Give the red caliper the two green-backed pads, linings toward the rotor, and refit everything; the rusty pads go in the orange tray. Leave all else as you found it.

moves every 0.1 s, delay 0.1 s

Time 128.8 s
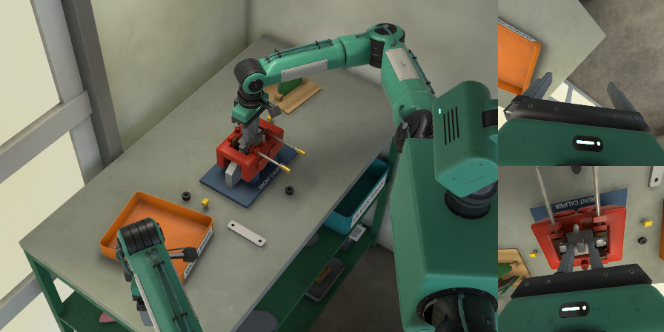C549 R503823562501600500443501418028e592763589 L451807424500600500495500400110e497764344

hold
hold
R501498499500500500472
hold
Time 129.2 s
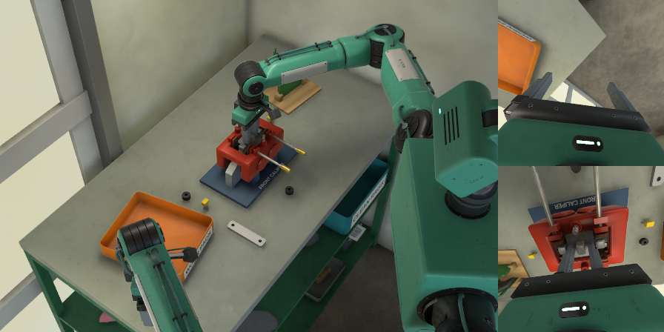C549 R503824562501600501443501418028e592764589 L451807424500600500495500400110e497764344

hold
R501499499
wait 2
R501495499
R501490499
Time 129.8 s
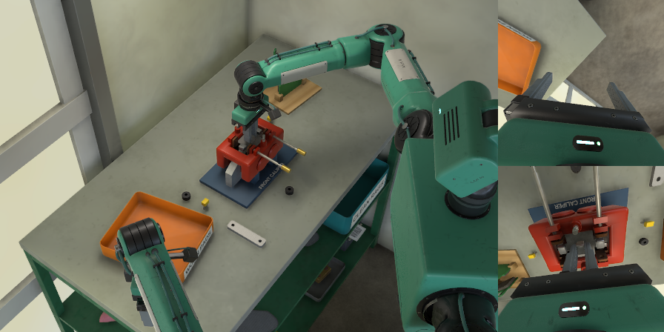C549 R503824562501600500443501418014e592764589 L451807424500600500495500400110e497764344

R501484499
R501481499
R501482499
R501485499
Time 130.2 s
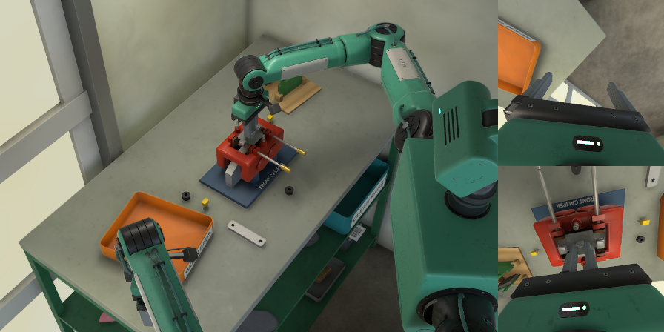C549 R503817562500600500443501418014e592762589 L451807424500600500495500400110e497764344

R500480500
R496475502
R484480510e479510496
R470490519e468518493
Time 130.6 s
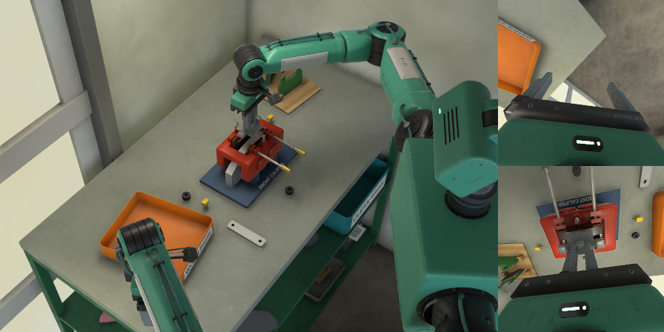C549 R502810563500600500443501418014e591762589 L451807424500600500495500400110e497764344

R462496524e462522490
R460500526501500500500e460521488
R462503525e460516487
R464507522
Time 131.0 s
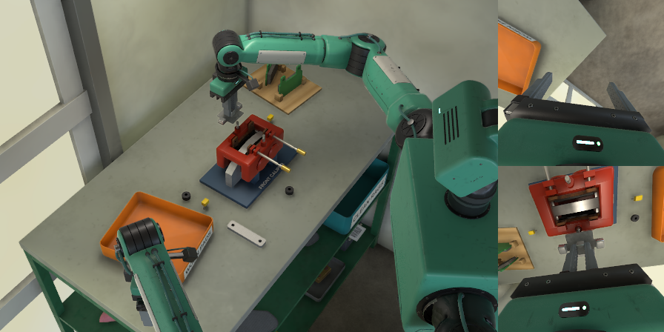C549 R485808575501600500443501418014e573771584 L450808424500600500495500400110e497765344

R469514519
R474524517501500500500
R479533514
R483540511
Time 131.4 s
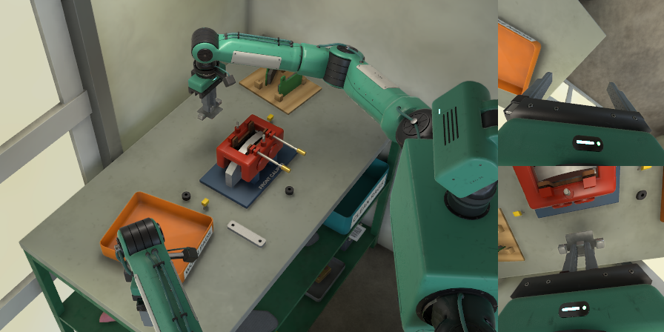C549 R473814582502600500443501418014e564775580 L451807424500600500495500400110e497765344

R485543510
R486543510
R487543509
R489543507
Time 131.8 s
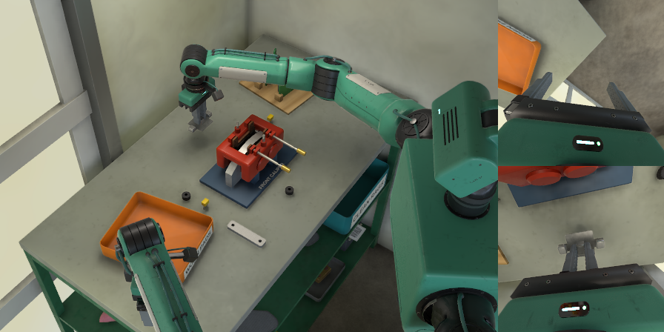C549 R465832587502600500443501418014e556781575 L451807424500600500495500400110e497765344

R494538504
R499532501
R501520499
R502510499
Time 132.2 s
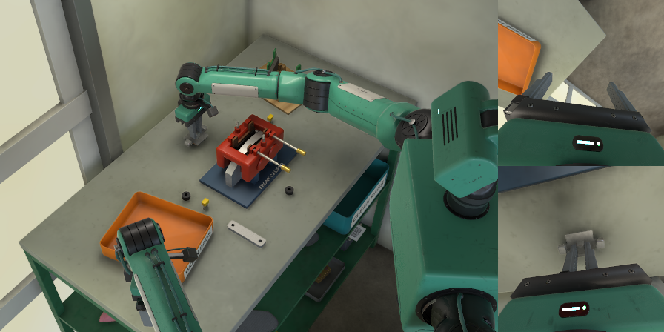C549 R461849590502600500443501418014e552787570 L450807424500600500495500400110e497765344

R501504499
hold
R501500499
hold
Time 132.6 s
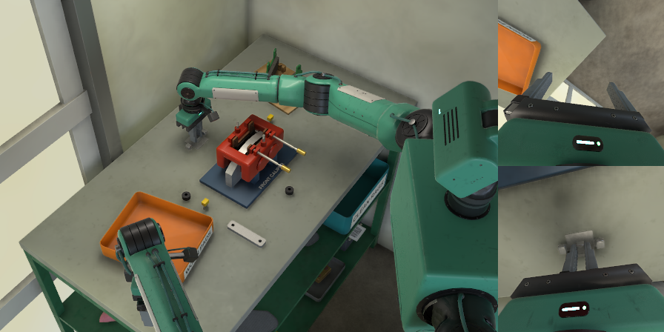C549 R461852590501600500443501418014e552788569 L451807424500600500495500400110e497764344

R502500499501500500514
hold
hold
R501500499
hold
